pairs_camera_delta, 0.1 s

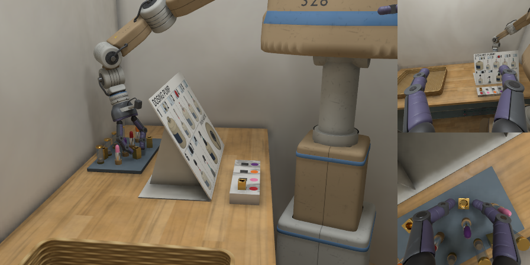R -199 47 1324, 32 95 4, -64 25 -73, 31, tips 0 -24 146, 0 24 147. L 367 -229 780, -97 10 21, 18 -27 95, 126, tips 0 75 146, 0 -74 147. Base. Camera 1354, -1 -95 -30

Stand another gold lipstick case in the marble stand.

R: position x=+0 y=+1 z=+1 grip=-10 thumb thumb_x=+0 thumb_y=+5 thumb_z=+0 index index_x=+0 index_y=-5 index_z=+0 | L: position x=+0 y=+0 z=+0 rotation rx=+0.0 ry=+0.0 rz=+0.1 | base forward=+0 left=+0 turn_left=+0.0
